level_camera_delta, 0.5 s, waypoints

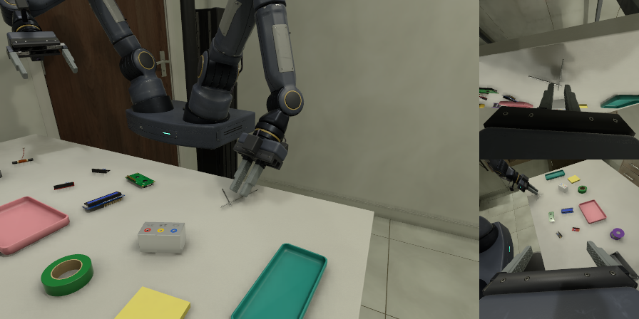R -514 66 805, 56 68 -48, -68 5 -73, 110. L 1 296 555, -46 75 -47, 71 0 -70, 20. Camera 322, 0 38 93, 100 0 0

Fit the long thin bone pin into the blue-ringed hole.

R500500500500500500500 L500515500500500500500
